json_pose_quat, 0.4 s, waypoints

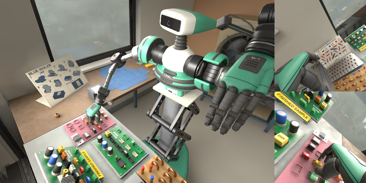R 477 -274 22, 0 0 -100, 100 -1 0, 10, tips 15 29 124, 15 65 126, 6 43 74, -10 40 66, -21 40 59. L 439 388 539, 0 0 -100, -100 0 0, 96, tips 15 12 123, 21 -106 124, 4 -106 125, -13 -107 122, -28 -104 102. Base. Camera 775 449 783, -56 -60 -57, -73 69 0
{"right": {"position": [0.477, -0.274, 0.022], "rotation": [0.001, -0.709, -0.705, -0.001], "gripper": 0.010, "thumb": [0.015, 0.029, 0.124], "index": [0.015, 0.065, 0.126], "middle": [0.006, 0.043, 0.074], "ring": [-0.010, 0.040, 0.066], "little": [-0.021, 0.040, 0.059]}, "left": {"position": [0.439, 0.388, 0.539], "rotation": [0.000, 0.707, -0.707, 0.000], "gripper": 0.096, "thumb": [0.015, 0.012, 0.123], "index": [0.021, -0.106, 0.124], "middle": [0.004, -0.106, 0.125], "ring": [-0.013, -0.107, 0.122], "little": [-0.028, -0.104, 0.102]}, "base": [0.000, 0.000, 0.000]}

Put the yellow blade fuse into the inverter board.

{"right": {"position": [0.477, -0.273, 0.022], "gripper": 0.001, "thumb": [0.015, 0.034, 0.124], "index": [0.016, 0.057, 0.125], "little": [-0.021, 0.040, 0.060]}}
